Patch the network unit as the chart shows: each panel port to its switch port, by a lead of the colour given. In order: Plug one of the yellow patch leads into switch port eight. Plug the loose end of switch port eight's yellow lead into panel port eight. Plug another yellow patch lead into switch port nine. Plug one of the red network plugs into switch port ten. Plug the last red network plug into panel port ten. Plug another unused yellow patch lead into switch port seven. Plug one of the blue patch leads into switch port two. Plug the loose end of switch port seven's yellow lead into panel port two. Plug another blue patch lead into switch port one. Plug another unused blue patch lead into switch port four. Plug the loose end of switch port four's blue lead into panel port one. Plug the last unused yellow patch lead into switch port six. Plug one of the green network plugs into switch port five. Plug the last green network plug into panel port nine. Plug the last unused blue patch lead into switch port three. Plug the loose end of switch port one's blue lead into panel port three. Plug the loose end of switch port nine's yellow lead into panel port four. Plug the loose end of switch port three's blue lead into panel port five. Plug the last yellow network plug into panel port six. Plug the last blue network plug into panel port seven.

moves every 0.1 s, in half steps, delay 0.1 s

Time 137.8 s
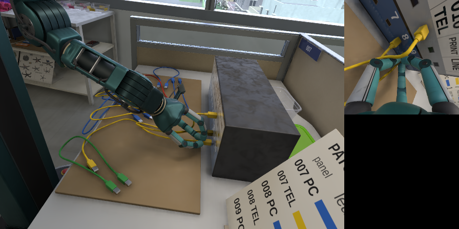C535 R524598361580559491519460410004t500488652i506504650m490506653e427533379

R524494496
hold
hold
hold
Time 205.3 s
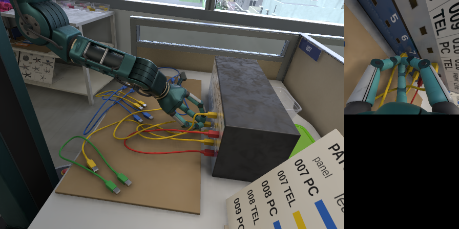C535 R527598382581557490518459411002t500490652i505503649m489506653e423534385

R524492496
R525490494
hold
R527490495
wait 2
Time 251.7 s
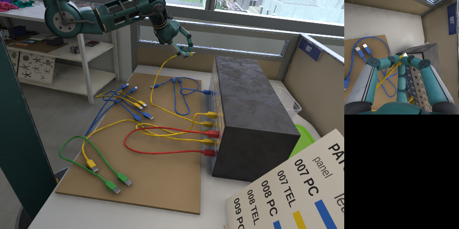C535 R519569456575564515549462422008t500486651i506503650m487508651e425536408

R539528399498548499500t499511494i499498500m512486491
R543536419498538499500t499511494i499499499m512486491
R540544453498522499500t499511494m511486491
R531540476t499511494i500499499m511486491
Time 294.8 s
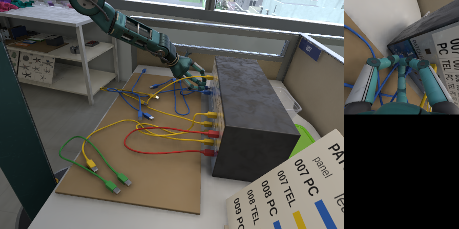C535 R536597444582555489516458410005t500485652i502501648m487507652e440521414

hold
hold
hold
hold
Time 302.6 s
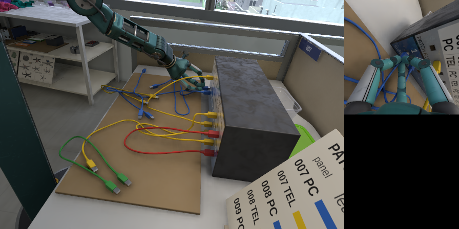C535 R533599445583555490517458411004t500490653i507504652m489506652e439521414

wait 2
Ri495497497
Rt500502498i499500498m503498498
Rt500495499i506504500m497502499
Rt500491500i510506501m493504500
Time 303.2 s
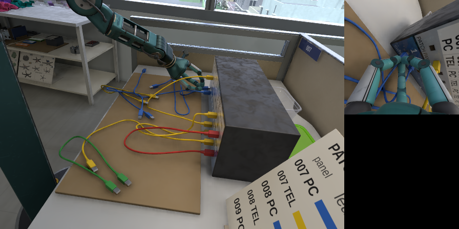C535 R533599445583555490517458411003t500490652i506504651m490506652e439521414

Rt500491501i510506502m493504501
Rm494504502
Rt500498500m495503501
Rm496502501
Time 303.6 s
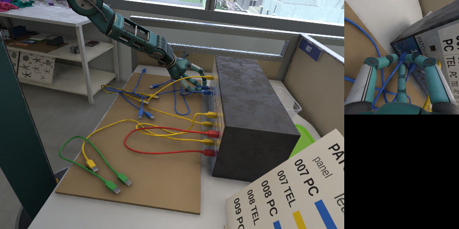C535 R533599445583555490517458411021t500480653i516509652m484509652e439521414

R500502500t500501500i499500500m498501501
R501504498
R501504498
R501502498m501500500
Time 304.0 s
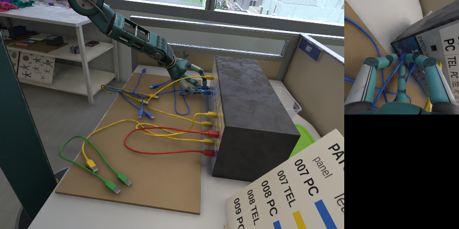C535 R533600445583555490517458411023t500481653i516509652m482511653e439521414

hold
hold
Rt500504500i497498500m504498500
R500500500t500505500i496498500m505497500
Rt500505500i496498500m505497500
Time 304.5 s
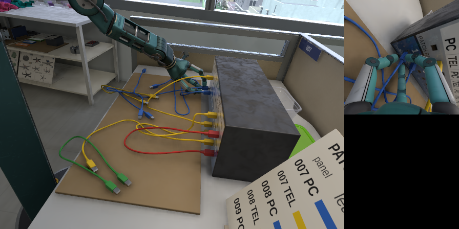C535 R533600444583555490517458411019t500483653i515509653m484509653e440521414

Rt500505500i499500500m506497499
Rt500505500m506497500
Rt500506500m503498500
Rt500505498i493496497m506496497
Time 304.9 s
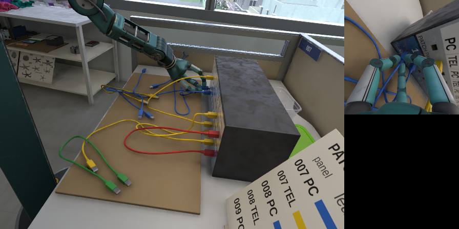C535 R533600444583555490517458411011t500488653i514508653m489506654e439521414

Rt500508496i489493495m510494494
Rt500508495i488493495m511493493
Rt500509495i487493494m512493493
Rt500510495i486492493m513492492
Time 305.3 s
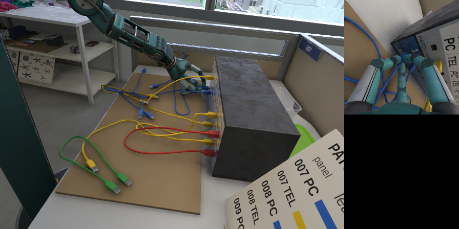C535 R533599444583555490517458411008t500490653i513507653m490506653e439521414

Ri485492492m514492492
Rt500511494i484491491m515491491
Rt500512494i483490491m516491490
Rt500513493i482490490m517490489
Ri481489489m518490489
Rt500514492i480489488m519489488
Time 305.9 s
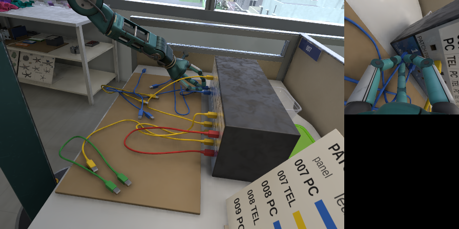C535 R533599444583555490517458411007t500490652i512507653m490506653e439521414

hold
R503502500
R506500499
R510500500
R514500498
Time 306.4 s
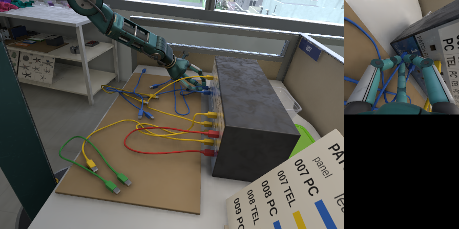C535 R533599444583555490517458411007t500490652i512507653m490506653e439521414

R517500498502500501500
R520498498
R522498497
R524498499
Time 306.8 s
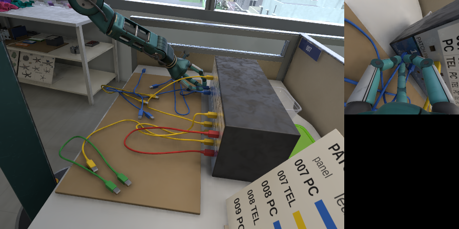C535 R534599444583555490517459411007t500490652i512507653m490506653e440521414

R524498499
hold
Rt500512494i484491491m517490490
Rt500513494i483490490m518490489
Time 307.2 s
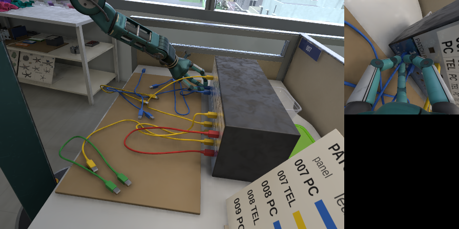C535 R535599444583555490517459411007t500490652i512507653m490506653e441521414

Rt500514493i482489489m519489488
Rt500513493i482490489m518490489
Rt500509496i488493494m512493493
R510500500t500506497i492495496m509495495
R503502500
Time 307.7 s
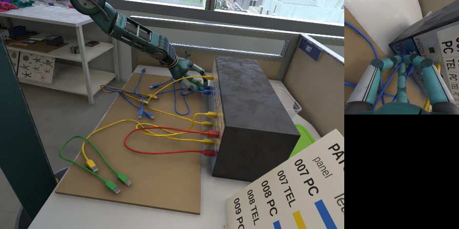C535 R535599444583555490517459411007t500490652i512507653m490506653e441521414

R500502500t500507497i491495495
R500502500i490494495m510494495
R498502499t500503497i494496496m506497496
Rt500497499i500500498m499500498
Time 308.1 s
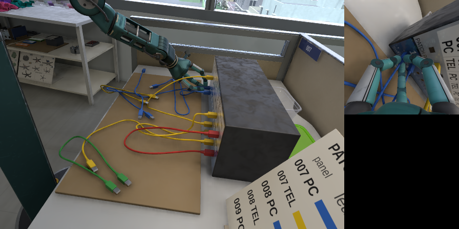C535 R535599444583555490517459411007t500490653i512507653m490506653e440521414

Rt500493500i503502500m495503499
R499502502t500493501i504502501m495503500
Ri504502501m495503501
Rm496502501
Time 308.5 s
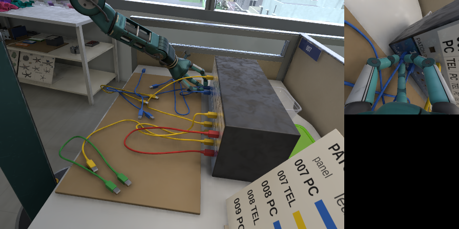C535 R535599444583555490517459411015t500484652i514508652m487508652e440521414

R496498499i501500500m496502501
R492496501t500498499i502501499m495503500
R483490502m495503500
R478478503t500498500
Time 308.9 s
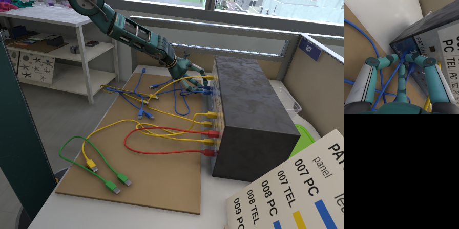C535 R534599445583555490517459411021t500481653i516509653m483510653e439521414

R470460502
R471444505
R478450503m501499500
R489466501m502499500
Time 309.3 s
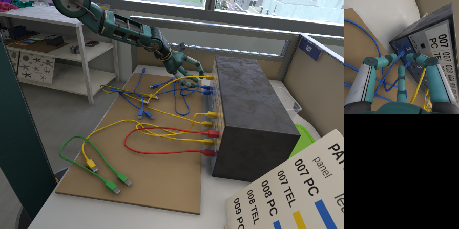C535 R528591445583556490517459411027t500479653i518510652m480512653e430523410

R497482500m503499500
hold
R500498500
hold
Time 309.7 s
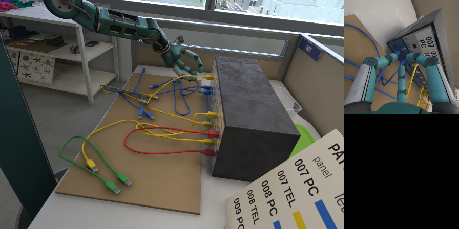C535 R527586445583555490517459410025t500479653i518510652m482511653e426523409

hold
hold
hold
R503502502 B499500500
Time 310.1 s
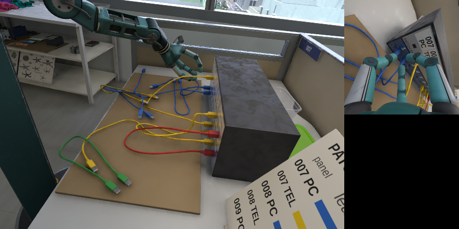C535 R527586445583555490517459411025t500479653i518510652m482510652e426523408

R506500505 B496500500
R509500507 B494500500
R513498510 B492500500
R517498511 B490500500
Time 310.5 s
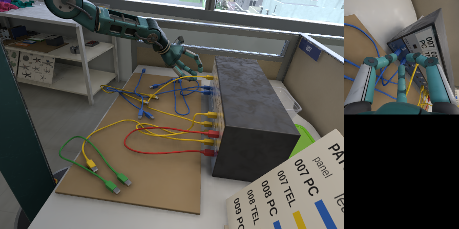C535 R527586446583555490517459411025t500479653i518510652m482510652e427523408

R520500513 B488500500
R522500515 B487500500
R525498517 B485500500
R524498519 B485500500
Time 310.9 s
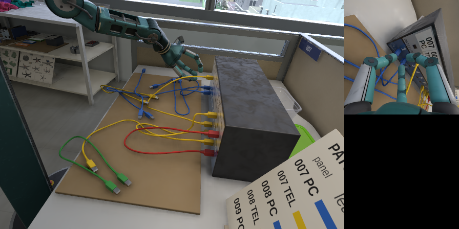C535 R527586446583555490517459411025t500479653i518510652m482510652e427523408

R524498519 B484500499
R525500517 B484500499
R526502518 B484500500
R524500519 B485500500
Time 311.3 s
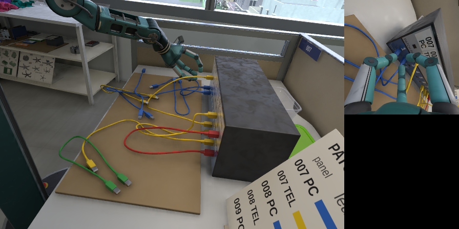C535 R527586445583555490517459411025t500479653i518510652m482510652e428521407

R522498517 B486500500
R520500513 B488500500
R519500512 B489500500
R516500512 B491500500
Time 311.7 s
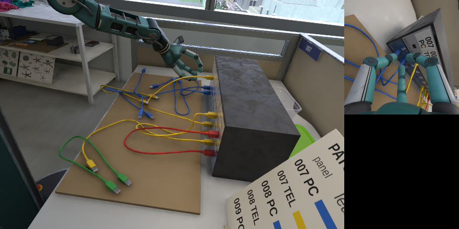C535 R527586445583555490517459411025t500479653i518510652m482510652e429520407

R511500509 B493500500
R508500506 B495500500
hold
R502500501
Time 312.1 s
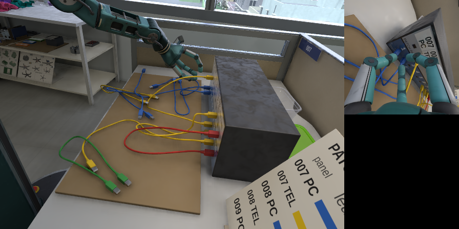C535 R527586445583555490517459411025t500479653i518510652m482510652e429519407

hold
hold
hold
hold
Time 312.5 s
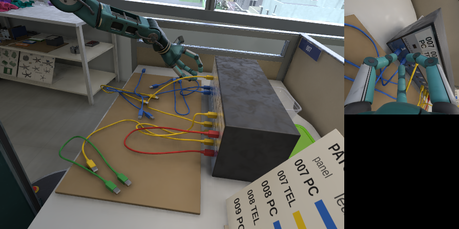C535 R527586445583555490517459411025t500479653i518510652m482510652e430519407

R485492516506502505500
R468484531513506510500
R442478541515508517500
R421474539515508520500
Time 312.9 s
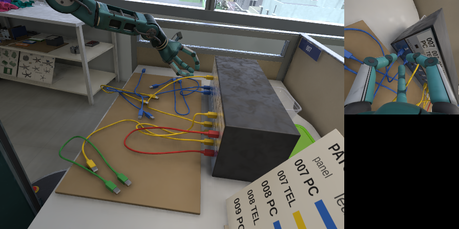C535 R522584450580560491516465408025t500479653i518510652m482510652e427519407

R406480512510510520500
R404486480505514519500
R405490458501514518500
R407494450496514518500
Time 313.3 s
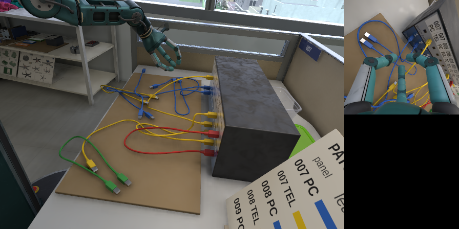C535 R502580450569572489513473405025t500479653i518510652m482510652e415522401

R408496448495514516500
R413494449496514515500
R427494457497512513500
R445494467497510510500
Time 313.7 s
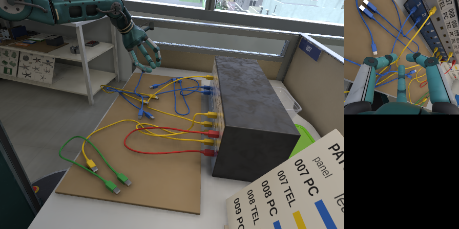C535 R482579439559579481507472404025t500479653i518510652m482510652e402523391

R466496478498506506500
R481498488498504503500
hold
hold
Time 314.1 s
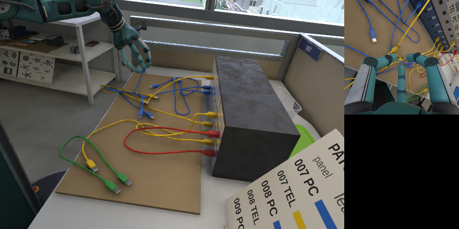C535 R476578434555581478504471404025t500479653i518510652m482510652e397522386

hold
R500506500
R500518500e500518500
R500534500e500536500
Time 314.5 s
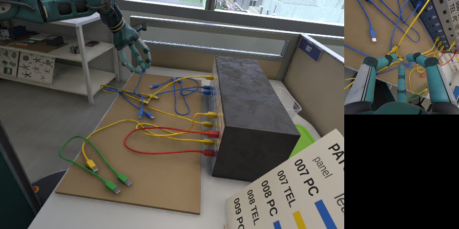C535 R476579434555581477504470405025t500479653i518510652m482510652e397522386

R500544500e500544500
R500546500e500542500
R500542500e500542500
R500528500e500534500
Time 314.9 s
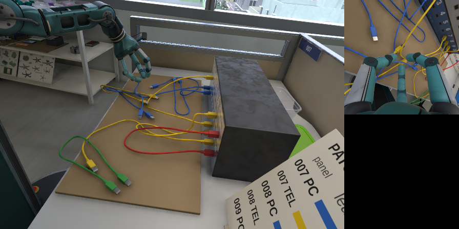C535 R476588434555581477504470405025t500479653i518510652m482510652e397530386

hold
hold
hold
hold
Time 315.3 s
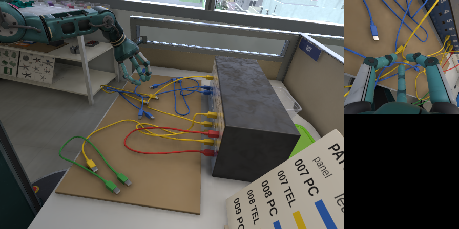C535 R476591434555581477504470405025t500479653i518510652m482510652e397535386

R506494489504506511500t500502500m501499500
R513490474508512522500t500505500i495497501m504498500
R523488455515518532500t500505500i491495501
R528488435521522542500t500506500i496498500m504497500
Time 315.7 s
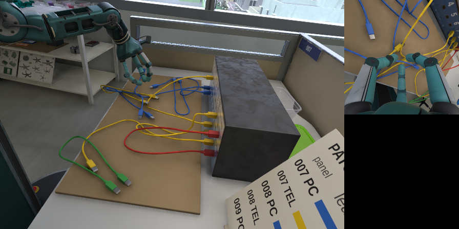C535 R477590431544587478501475403020t500482653i516509653m484509653e397535388

R532488424525522545500t500505500i495497499m505497500
R529490421528518545500t500505500
R523492429524514537500t500502499i496498499m503498499
R516492444519512528500t500507496i490494495m508495495
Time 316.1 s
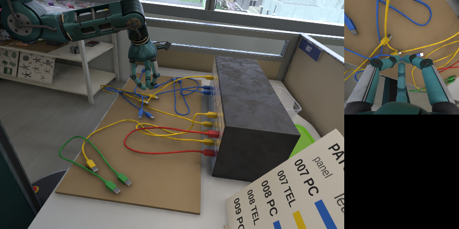C535 R483587416512599492493493400007t500489653i510506652m489506653e407536394

R509494463512508517500t500501500i500500501m501499500
R505496478505504509500t500499501i502501501
hold
R501500498500500503500
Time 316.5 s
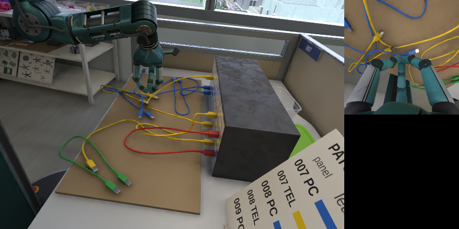C535 R484586409500600500488500401004t500490652i508505652m491505652e416535394

hold
R500500500
hold
hold
R500522500498500499500
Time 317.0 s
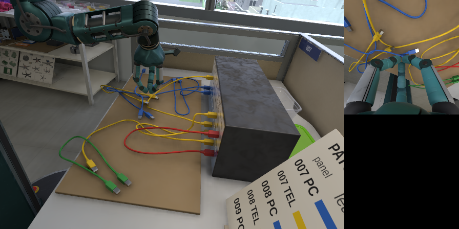C535 R484586409499600500488500401005t500489652i509505652m491505652e417535393

R500544500
R498556499
R500554500
R500554500500500497500
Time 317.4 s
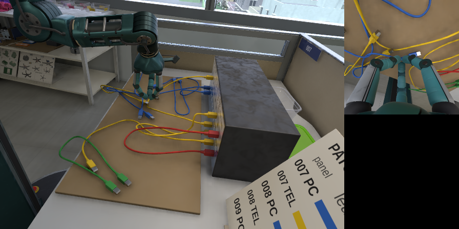C535 R484594409500600500488500401005t500489652i509505652m491505652e416535394

R497550500
R479530501
R462510500
R452500500
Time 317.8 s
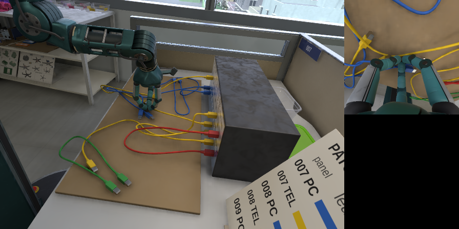C535 R482604409500600500488500401005t500489652i509505652m491505652e415535394

R454498500
R473486499
R493472499
R500452500
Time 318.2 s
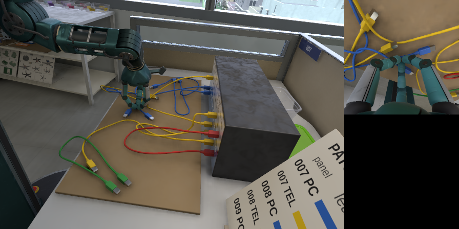C535 R474603408501600500489500401004t500489652i509505652m491505652e406536394

R500438500
R500434500
R500444500
R500466500
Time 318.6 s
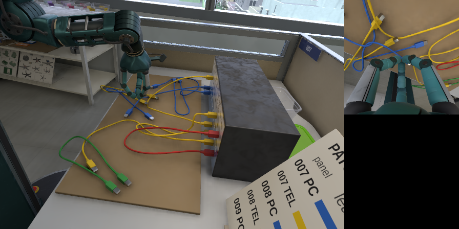C535 R474591408501600500488500401004t500489652i509505652m491505652e405536394

hold
hold
hold
hold
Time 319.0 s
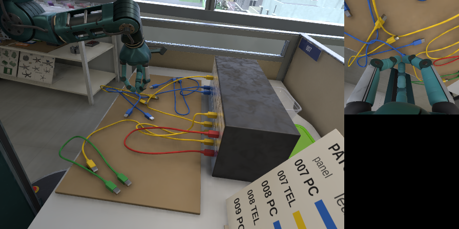C535 R474586408501600500488500401004t500489652i509505652m491505652e406536394

R500498500
R500490500e500490500
R500474500e500474500
R500460500e500462500
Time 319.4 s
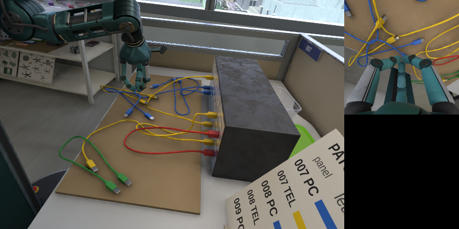C535 R474585408501600500488500401004t500489652i509505652m491505652e406535394

R500454500e500458500
R500454500e500458500
R500464500e500458500
R500482500e500474500
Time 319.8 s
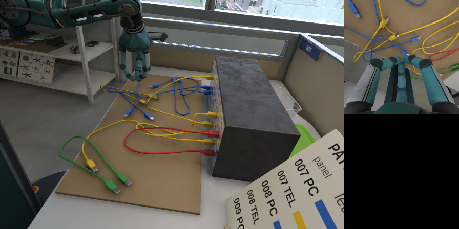C535 R474575408501600500488500401004t500489652i509505652m491505652e406526394

hold
hold
hold
hold
R500508503495492506500t500498500i502501500m498501500
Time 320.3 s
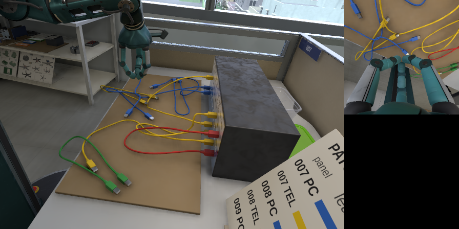C535 R474574408501600500488500401004t500489652i509505652m491505652e406523394

R501518506490482510500t500492500i507504500m493504500
R501526508485472516500t500491500i508505500m492505500
R501532508480466522500t500493500
R503532510477462525500
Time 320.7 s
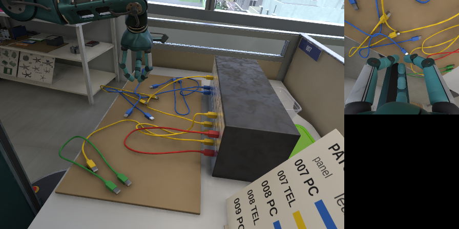C535 R474577409494600492501492400017t500483652i514508652m486508652e411523394

R500532510477460523500
R497530510477460523500
R497528510477462523500
R495526509479462524500
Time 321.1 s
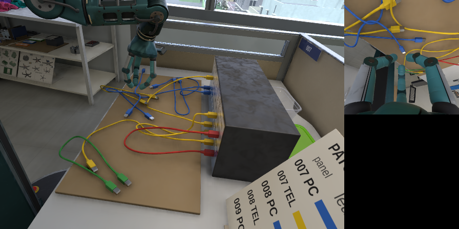C535 R473584410482594472532478408024t500480652i517510652m483510652e424521398

R495526509480462522500
R494520508484468518500
R495514506487476513500
R496508502491486508500
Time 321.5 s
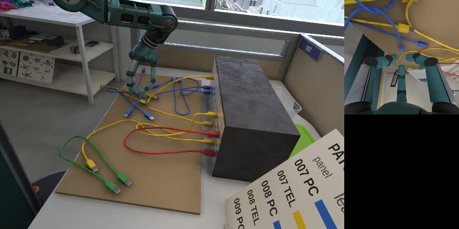C535 R472589412478585452559472424024t500480652i517510652m482510652e435517405

R497504500495492503500
R499500502499496502500
hold
hold
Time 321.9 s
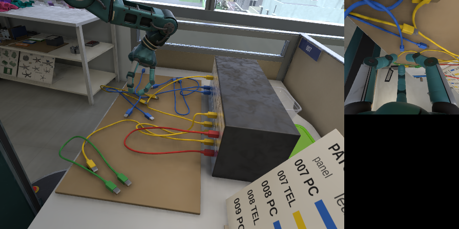C535 R471590412479582446566471430024t500480652i517510652m482510652e438516407

hold
R493526477
R485550458
R483556456
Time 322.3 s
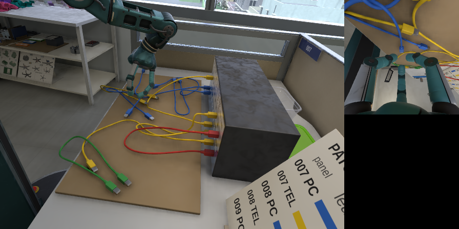C535 R470594409479582446566471430024t500480652i517510652m482510652e438516407

R488548470
R494538482
R497528490
R500516497
